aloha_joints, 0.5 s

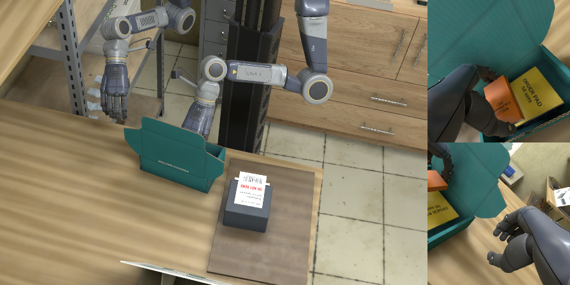R joints -36 -3 48 109 34 -70 -39, 447 -176 995, 15 12 -98, 87 46 19, 28, tips 15 25 124, 21 69 125, 4 68 125, -12 69 121, -28 71 109. L joints 36 23 -91 100 -9 -82 62, 425 37 947, -1 1 -100, -100 -8 1, 82, tips 15 0 125, 24 -97 125, 6 -98 125, -10 -43 56, -22 -42 51. Torso joints 748. Base. Camera 1413 524 2174, -62 -26 -74, -45 89 6
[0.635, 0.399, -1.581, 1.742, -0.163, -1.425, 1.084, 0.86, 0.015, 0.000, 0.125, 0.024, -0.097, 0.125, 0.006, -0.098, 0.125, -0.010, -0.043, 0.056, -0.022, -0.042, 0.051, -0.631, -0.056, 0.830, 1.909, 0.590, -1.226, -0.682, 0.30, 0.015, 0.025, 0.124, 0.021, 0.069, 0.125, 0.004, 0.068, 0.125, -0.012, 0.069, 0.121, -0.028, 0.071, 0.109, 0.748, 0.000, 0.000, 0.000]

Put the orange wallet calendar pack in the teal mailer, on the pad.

[0.465, 0.406, -1.451, 1.661, -0.178, -1.410, 1.122, 0.70, 0.016, -0.029, 0.124, 0.022, -0.077, 0.126, 0.006, -0.084, 0.125, -0.010, -0.043, 0.056, -0.021, -0.042, 0.051, -0.630, -0.055, 0.831, 1.909, 0.591, -1.228, -0.683, 0.29, 0.015, 0.025, 0.124, 0.021, 0.069, 0.125, 0.004, 0.069, 0.125, -0.012, 0.069, 0.121, -0.028, 0.071, 0.109, 0.747, 0.000, 0.000, 0.000]
